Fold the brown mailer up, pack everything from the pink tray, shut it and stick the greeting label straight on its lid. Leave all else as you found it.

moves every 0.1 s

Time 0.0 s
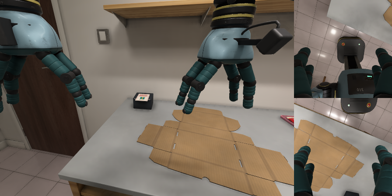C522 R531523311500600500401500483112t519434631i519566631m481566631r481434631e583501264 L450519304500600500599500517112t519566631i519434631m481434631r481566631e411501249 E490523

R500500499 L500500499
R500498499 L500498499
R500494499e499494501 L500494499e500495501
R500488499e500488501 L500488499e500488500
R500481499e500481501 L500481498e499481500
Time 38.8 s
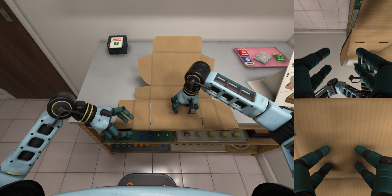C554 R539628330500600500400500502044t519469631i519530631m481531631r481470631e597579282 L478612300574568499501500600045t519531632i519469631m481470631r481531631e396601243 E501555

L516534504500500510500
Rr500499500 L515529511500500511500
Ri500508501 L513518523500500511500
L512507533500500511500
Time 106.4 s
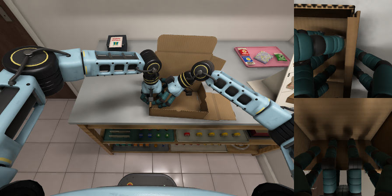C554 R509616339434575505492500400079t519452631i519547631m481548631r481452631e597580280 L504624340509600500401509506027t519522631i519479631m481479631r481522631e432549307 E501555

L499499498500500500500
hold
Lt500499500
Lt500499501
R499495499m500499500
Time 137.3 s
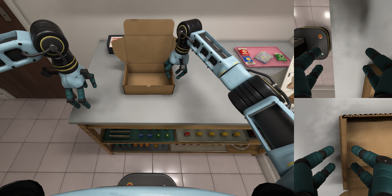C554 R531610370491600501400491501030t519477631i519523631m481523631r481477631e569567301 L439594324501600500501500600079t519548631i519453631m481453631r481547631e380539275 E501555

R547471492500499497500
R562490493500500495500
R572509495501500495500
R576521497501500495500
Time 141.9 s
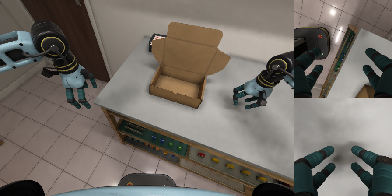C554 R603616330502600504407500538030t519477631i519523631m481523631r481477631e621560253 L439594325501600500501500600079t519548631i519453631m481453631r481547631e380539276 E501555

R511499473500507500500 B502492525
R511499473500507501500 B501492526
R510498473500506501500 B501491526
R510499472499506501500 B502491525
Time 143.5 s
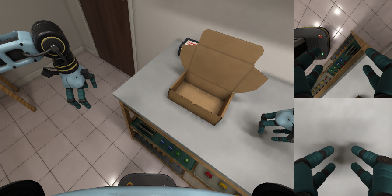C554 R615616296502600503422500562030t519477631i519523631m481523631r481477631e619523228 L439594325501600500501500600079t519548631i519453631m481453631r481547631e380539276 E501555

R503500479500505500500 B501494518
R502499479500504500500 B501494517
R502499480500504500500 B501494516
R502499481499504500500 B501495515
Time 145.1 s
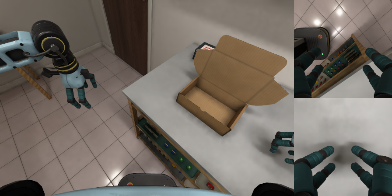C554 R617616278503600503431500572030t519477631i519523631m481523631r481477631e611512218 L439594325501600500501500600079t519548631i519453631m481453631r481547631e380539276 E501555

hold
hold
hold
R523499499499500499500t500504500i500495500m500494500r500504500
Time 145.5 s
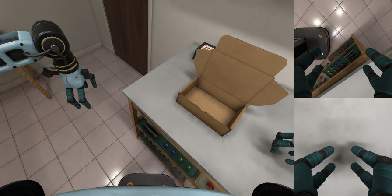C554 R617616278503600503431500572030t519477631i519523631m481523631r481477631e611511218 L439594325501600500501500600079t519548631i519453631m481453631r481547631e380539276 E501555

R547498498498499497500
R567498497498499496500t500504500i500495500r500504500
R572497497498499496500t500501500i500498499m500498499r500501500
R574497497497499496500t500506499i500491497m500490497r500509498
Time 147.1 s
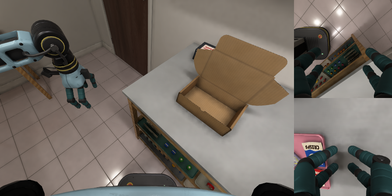C554 R694618260515598491431517570017t519483631i519517631m481517631r481483631e622536231 L439594325501600500501500600079t519548631i519453631m481453631r481547631e379539276 E501555

R517501489
hold
hold
hold
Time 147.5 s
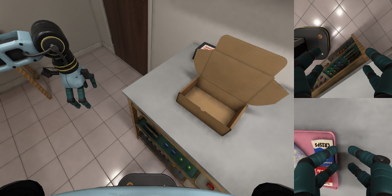C554 R699618257517598490431519570017t519483631i519517631m481517631r481483631e623539233 L439594325501600500501500600079t519548631i519453631m481453631r481547631e379539276 E501555

hold
hold
hold
R498499500
hold
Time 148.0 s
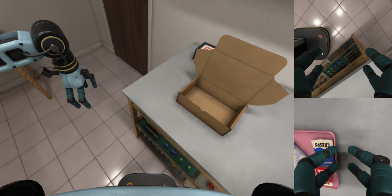C554 R698619257517598490431519570017t519483631i519517631m481517631r481483631e623539233 L439594325501600500501500600079t519548631i519453631m481453631r481547631e379539276 E501555

hold
hold
R504507493501501500500
R507515488501502499500
R507519488
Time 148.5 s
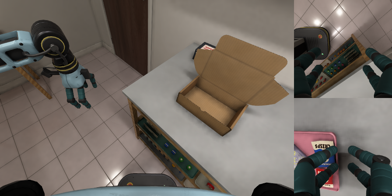C554 R700621256517598491432519570017t519483631i519517631m481517631r481483631e623540234 L439594325501600500501500600079t519548631i519453631m481453631r481547631e380539276 E501555

R505517491
R504511493
R505506493
R506504492
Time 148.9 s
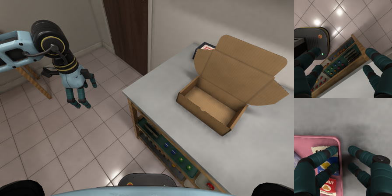C554 R702625253518598491432519571017t519483631i519517631m481517631r481483631e624544236 L439594325501600500501500600079t519548631i519453631m481453631r481547631e379539276 E501555

R506503492
R504503494
hold
hold
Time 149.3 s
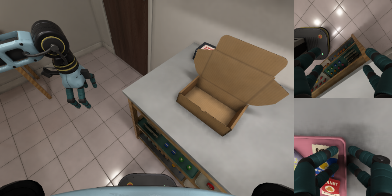C554 R704626251518598491432519571016t519484631i519517631m481517631r481484630e624547237 L439594325501600500501500600079t519548631i519453631m481453631r481547631e380539276 E501555

R500502499t500498500r500499501
hold
Rt500497501r500498501
Rr500498501
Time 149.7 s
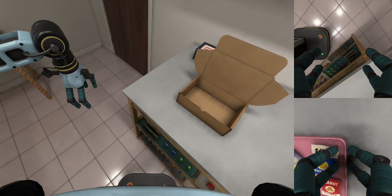C554 R704626251518598491432519571017t519484630i519517631m481517631r481484631e624547237 L439594325501600500501500600079t519548631i519453631m481453631r481547631e380539276 E501555

hold
hold
Rr500498501
R500500499t500504500i500496500m500496500r500504500
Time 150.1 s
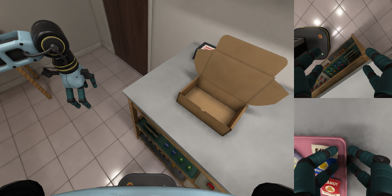C554 R704626251518598490432519571017t519483631i519517631m481517631r481484631e624547237 L439594325501600500501500600079t519548631i519453631m481453631r481547631e380539276 E501555

R499497500
R499495500501500501500t500504500i500496500m500496500
R497495502t500507497i500490496m500490496r500511496
R496497502t500515493i500478489m500478489r500523489
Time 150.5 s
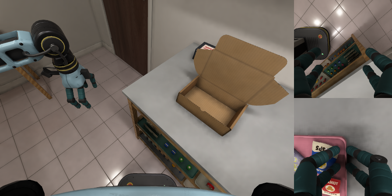C554 R703625252517598491432518571007t519488630i519512630m481512630r481489630e623546237 L439594325500600500501500600079t519548631i519453631m481453631r481547631e379539276 E501555

R496501502501500500500t500517491i500473485m500474485r500527485
R497503500501500501500t500495503i500506503m500506503r500493503
R499504499m500506503
R499504499
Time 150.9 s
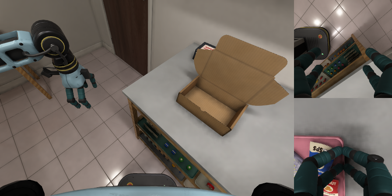C554 R703626252517598492432517571000t519491630i519507629m481509629r481492630e624547237 L439594325501600500501500600079t519548631i519453631m481453631r481547631e380539276 E501555

Ri500507503
Ri500503501
Ri500501500
hold
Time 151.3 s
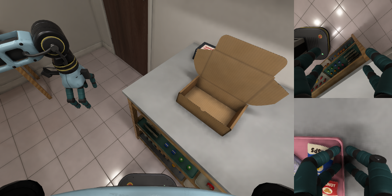C554 R702627252516598492432517571008t519488631i519512631m481512631r481488631e624547238 L439594325501600500501500600079t519548631i519453631m481453631r481547631e380539276 E501555

hold
R500499499499500501500t500505500i500496500m500496500r500505500
R500499499498500502500
R500499499498500502500t500505500i500496500r500505500
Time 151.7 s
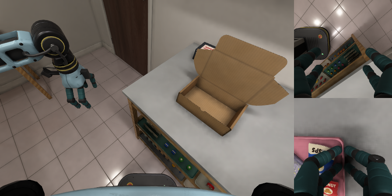C554 R703627252515598491432517571002t519491631i519509631m481509631r481491631e624549239 L439594325501600500501500600079t519548631i519453631m481453631r481547631e379539276 E501555

R497500501t500499500i500496501m500496501r500505500
R487500508500500501500i500498500m500501500r500500499
R476500517t500511495i500486493m500486493r500515492
R466499523501500501500t500522488i500474483m500474483r500529481
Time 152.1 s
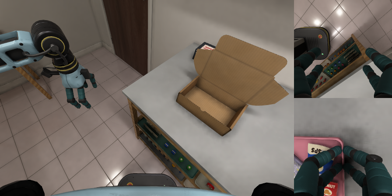C554 R698627255514599490432517571000t519492631i519507631m481507630r481492631e624546237 L439594325500600500501500600079t519548631i519453631m481453631r481547631e379539276 E501555

R462499526502499502500t500528483i500466474m500465474r500538472
R462498527t500525484i500466474m500466474e497479484
R462498527502500502500r500536473
R463498527502500502500
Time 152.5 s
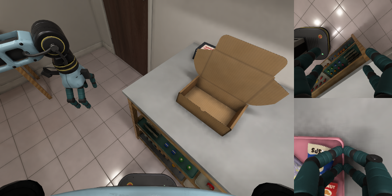C554 R686627265512599491431515571000t519494630i519506630m481506630r481494631e623538231 L439594325500600500501500600079t519548631i519453631m481453631r481547631e379539276 E501555

R463498526
R463498526502500501500
R462498526502500501500
R463498526502500502500
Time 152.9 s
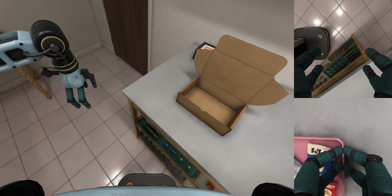C554 R673627274511599493431513571000t519494630i519506630m481506630r481494631e622534230 L439594325500600500501500600079t519548631i519453631m481453631r481547631e379539276 E501555

R463499526502500502500
R463499527502500502500
R463498526
R462498526502500501500
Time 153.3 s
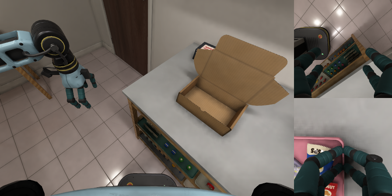C554 R661627283510599494431511571000t519494630i519506630m481506630r481494631e622532230 L439594325500600500501500600079t519548631i519453631m481453631r481547631e379539276 E501555

R462498526502500502500
R462499526
R463499527502500502500
R463499527t500524486i500466473m500466475
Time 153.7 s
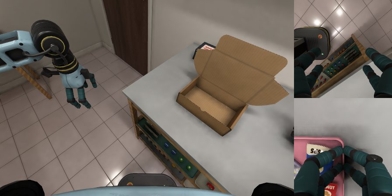C554 R649627292508600495431509571000t519494630i519506630m481506630r481494630e622533232 L439594325500600500501500600079t519548631i519453631m481453631r481547631e380539276 E501555

R463498526503500501500
R462498526
R463498526502500501500
R462499527502500502500
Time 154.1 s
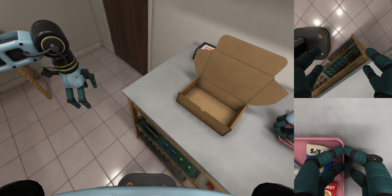C554 R637627301507600497431507572000t519494630i519507630m481506630r481494630e623537235 L439594325500600500501500600079t519548631i519453631m481453631r481547631e380539276 E501555

R465499525
R475499517502500501500
R487498509
hold
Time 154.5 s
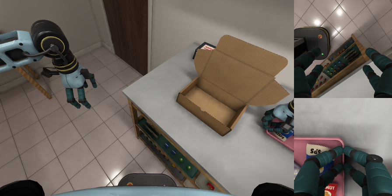C554 R629627307506600498430506572000t519494630i519507631m481507630r481494630e624541238 L439594325501600500501500600079t519548631i519453631m481453631r481547631e380539276 E501555

Rt500523486i500465472
R499499499
hold
R493499496
R483499490502500501500
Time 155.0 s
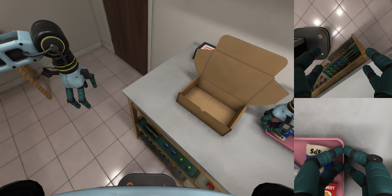C554 R628627307506600498430505572000t519494630i519507630m481507630r481494630e624541238 L439594325501600500501500600079t519548631i519453631m481453631r481547631e380539276 E501555

R473499485e499489489
R467499482502500501500
R466498481502500501500
R465499480502500502500
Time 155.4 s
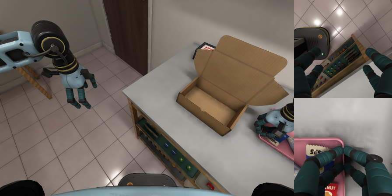C554 R617627301505600500430503571000t519494630i519507630m481507630r481495630e623537234 L439594325501600500501500600079t519548631i519453631m481453631r481547631e380539276 E501555

R466499481
R466499481
R466499481502500502500
R465499481
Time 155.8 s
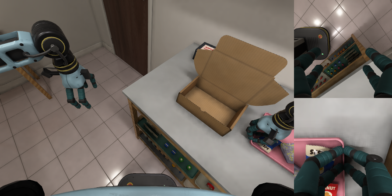C554 R606627295503600501430501571000t519494630i519507631m481507631r481495630e622533231 L439594325501600500501500600079t519548631i519453631m481453631r481547631e380539276 E501555

R471499484
R482499490t500522487i500464471m500465473r500534473
R492499495
hold
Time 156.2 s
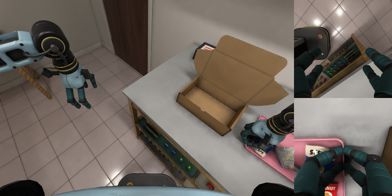C554 R600627292502600501430501571000t519494630i519507631m481507631r481495630e622531230 L439594325501600500501500600079t519548631i519453631m481453631r481547631e380539276 E501555

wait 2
Rt500517491i500471480m500472482r500527482
Rt500506497i500489494m500490495r500510495
Rt500499500i500501500m500501500r500499500
Rt500497500i500503500m500503500r500497500
Rt500495500i500504500m500504500r500495500
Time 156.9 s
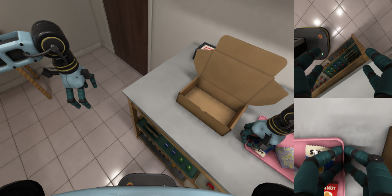C554 R600627292502600502430500571002t519491630i519510631m481510631r481492631e622531230 L439594325501600500501500600079t519548631i519453631m481453631r481547631e380539276 E501555

Rt500492501i500507500m500507500r500491500
Rt500493501
Rm500504500r500495500
Rm500501500
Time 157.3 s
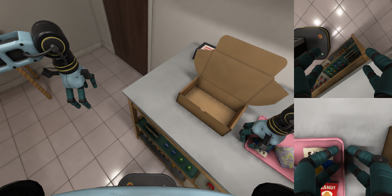C554 R600627292502600502430500571015t519484631i519516631m481516631r481484631e622531230 L439594325501600500501500600079t519548631i519453631m481453631r481547631e380539276 E501555

hold
hold
R500489499t500486500i500512500m500512500r500488500
R500478499t500471499i500524500m500524500r500476500
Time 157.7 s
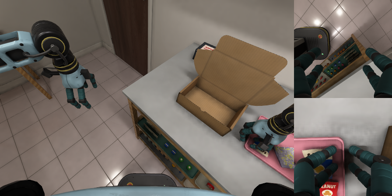C554 R600625292502600502430500571028t519477631i519521631m481521631r481479631e622531230 L439594325501600500501500600079t519548631i519453631m481453631r481547631e380539276 E501555

R500469499t500467499i500532500m500532500r500468500
R499469499t500478500r500475500
R499478499t500491500
R499488499
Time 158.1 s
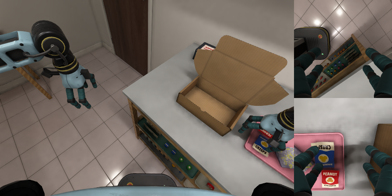C554 R600617292502600502430500571082t519450631i519548632m481548632r481452631e620526226 L439594325501600500501500600079t519548631i519453631m481453631r481547631e380539276 E501555

hold
hold
hold
hold
B501501494
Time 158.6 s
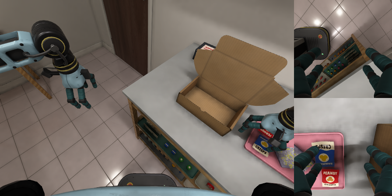C554 R600616292502600502430500571083t519450631i519550631m481550631r481450631e620526226 L439594325501600500501500600079t519548631i519453631m481453631r481547631e380539276 E501555

B503504484
B505507472
B507509462
B509511452
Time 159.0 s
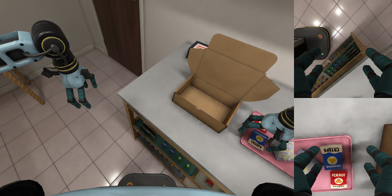C554 R600616292502600502430500571083t519450631i519550631m481550631r481450631e620526226 L439594325501600500501500600079t519548631i519453631m481453631r481547631e380539276 E501555

B510513442
B512515434
B513516429
B514517424
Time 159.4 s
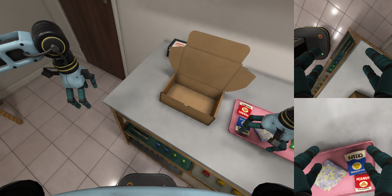C554 R600616292502600502430500571083t519450631i519550631m481550631r481450631e620526226 L439594325501600500501500600079t519548631i519453631m481453631r481547631e380539276 E501555

B515517421
B515518420
B515517421
B514517424
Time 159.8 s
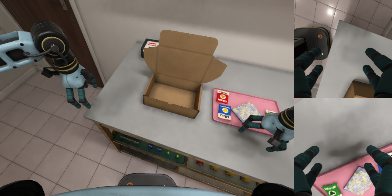C554 R600616292502600502430500571083t519450631i519550631m481550631r481450631e620526226 L439594325501600500501500600079t519548631i519453631m481453631r481547631e380539276 E501555

B513516428
B512515434
B511513441
B509511450
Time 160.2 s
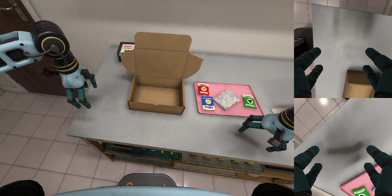C554 R600615292502600502430500571083t519450631i519550631m481550631r481450631e620526226 L439594325501600500501500600079t519548631i519453631m481453631r481547631e380539276 E501555

B507509459
B505507470
B503505482
hold
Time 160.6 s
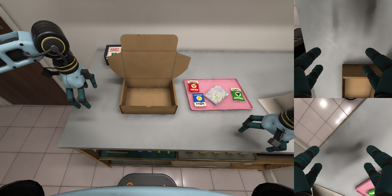C554 R600616292502600502430500571083t519450631i519550631m481550631r481450631e620526225 L439594325501600500501500600079t519548631i519453631m481453631r481547631e380539276 E501555

hold
hold
hold
hold
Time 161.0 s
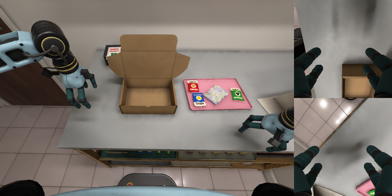C554 R600616292502600502430500571083t519450631i519550631m481550631r481450631e620526226 L439594325501600500501500600079t519548631i519453631m481453631r481547631e380539276 E501555

R499499501500497500500
R496500512500481500500
R493501524500463499500
R491502534500450499500
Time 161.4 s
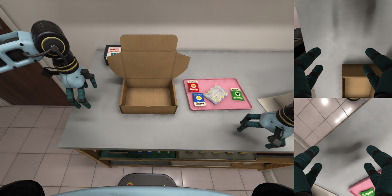C554 R599616296502600502418500558084t519450631i519550631m481550631r481450631e621529229 L439594325501600500501500600079t519548631i519453631m481453631r481547631e380539276 E501555

R491502537500445499500
R490501538500443499500
R490501538500443499500
R490501538500442499500
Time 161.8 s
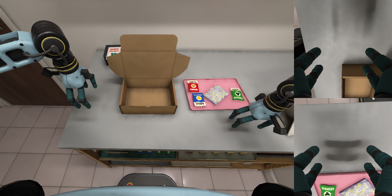C554 R596616308501600502400501496084t519450631i519550631m481550631r481450631e624541239 L439594325501600500501500600079t519548631i519453631m481453631r481547631e380539276 E501555

R490502538500443499500
R490502538500442499500
R489501538501443499500
R489501538501443498500
